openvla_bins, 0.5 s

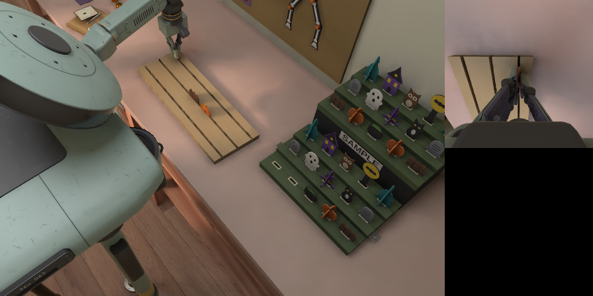R -162 -341 1379, -1 57 82, 81 -48 33, 2. Base. Camera 1800, 1 -56 -83

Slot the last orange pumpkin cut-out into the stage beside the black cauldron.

147 127 78 128 128 128 1 128 128 128
